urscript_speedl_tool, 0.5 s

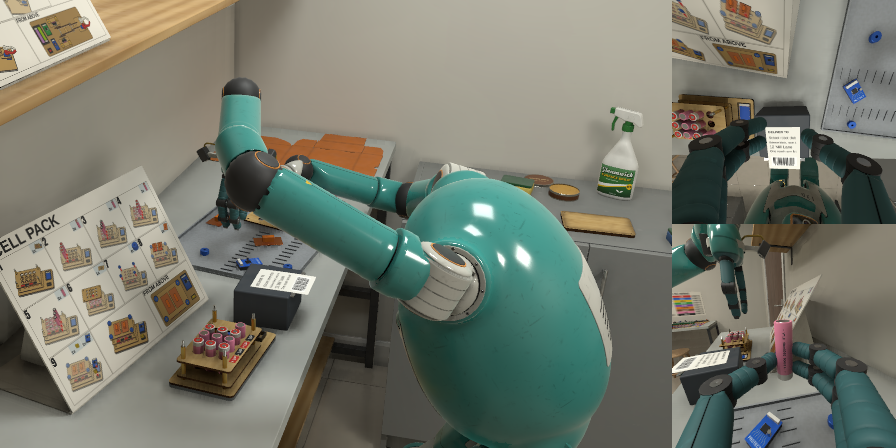R -166 711 1670, -49 0 -87, -87 -1 49, 13, tips 0 -15 145, 12 16 146, -12 15 146. L -155 663 1477, -2 100 -8, 28 8 96, 37, tips 0 27 146, 12 -27 147, -12 -27 147. Base. Camera 858, 2 41 91, 100 -6 0

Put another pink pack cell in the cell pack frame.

speedl(in_tool([0.002, -0.097, 0.161, -0.01, 0.02, 0.00]), a=5) # right
rq_move(254) # right
set_thumb([0.000, 0.000, 0.000]) # right
set_index([0.000, 0.000, 0.000]) # right
set_middle([0.000, 0.000, 0.000]) # right
speedl(in_tool([0.057, 0.124, -0.045, 0.00, 0.00, 0.00]), a=5) # left
rq_move(179) # left
set_thumb([0.000, 0.000, 0.000]) # left
set_index([0.000, 0.000, 0.000]) # left
set_middle([0.000, 0.000, 0.000]) # left
set_base([0.000, 0.000, 0.000])
